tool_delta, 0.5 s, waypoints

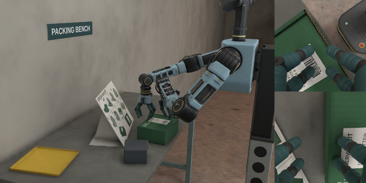R 57 614 1739, 1 100 0, 91 -1 -41, 51, tips 19 -34 131, 19 33 131, -19 29 131, -19 -33 131. L 198 582 1670, 24 92 31, 53 14 -84, 16, tips 18 16 131, 19 -16 131, -19 -16 131, -19 16 131. Base. Camera 1493, 0 26 97, 100 -2 0

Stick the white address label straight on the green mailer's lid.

R499555505502501500501t500501500i500501500m500504500r500500500 L481599425500499500499t500500500i500500500m500500500r500501500 B500500500
